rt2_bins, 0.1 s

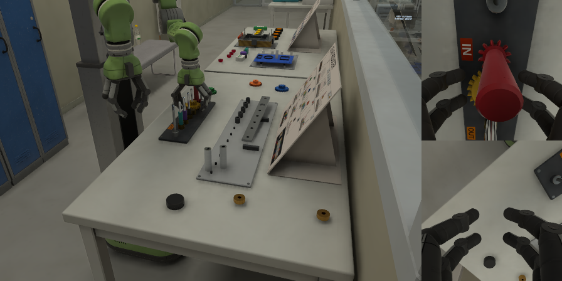R 277 -518 170, 0 0 -100, 59 80 0, 30, tips 18 -23 146, 18 23 147, -18 23 147, -18 -23 146. L 334 -185 37, 0 0 -100, 100 2 0, 63, tips 18 39 140, 18 -40 140, -18 -39 140, -18 39 140. Base. Camera 749 -1266 544, -27 83 -49, 96 29 -3

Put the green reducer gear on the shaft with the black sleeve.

0 128 128 128 128 128 128 194 128 128 128 128 128 128 128 128 128 128 128 128 128 128 131 128 128 128 128 128 128 128 128 128 128 128 128 128 128 128 128 128 128 128
